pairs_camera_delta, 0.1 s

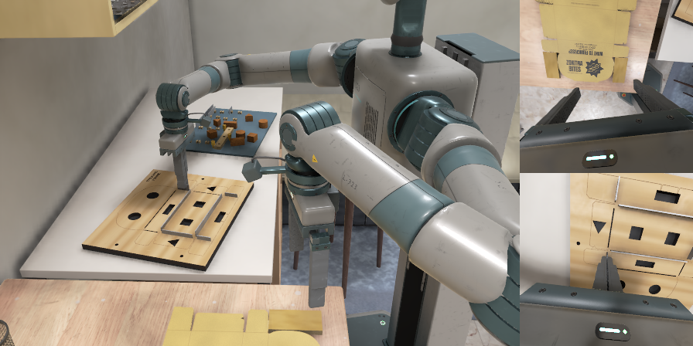R -219 28 1403, 2 87 50, -28 48 -83, 1. L 77 162 824, 2 86 50, -16 -49 86, 128. Base. Camera 761, -3 -87 -50

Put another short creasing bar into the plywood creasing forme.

R: position x=+1 y=+11 z=+7 rotation rx=+0.0 ry=+0.1 rz=-0.1 grip=-1 | L: position x=+0 y=+0 z=+0 rotation rx=-0.1 ry=+0.0 rz=+0.0 | base forward=+0 left=+0 turn_left=+0.0
